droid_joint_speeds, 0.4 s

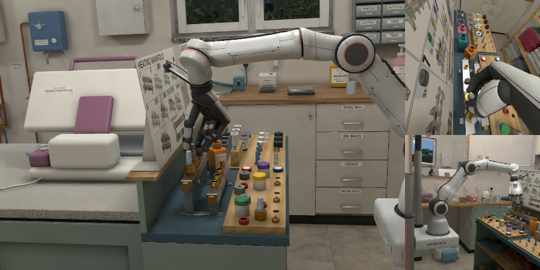R joints -4 31 63 -53 106 98, 734 -24 1038, 35 18 -92, -47 -82 -34, 24, tips 20 44 177, 34 88 178, 9 92 178, -14 59 84, -31 57 76. Torso joints 441. Base. Camera 450 1349 1435, 17 -95 -25, -98 -17 -5

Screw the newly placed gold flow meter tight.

[0.20, -0.28, 0.40, 0.59, -0.93, -1.40, 0.83, 0.000, 0.000, 0.000, 0.000, -0.004, 0.000, 0.000, -0.011, -0.002, 0.000, 0.001, 0.016, 0.001, -0.002, 0.015, 0.000, 0.000, 0.000, 0.000]
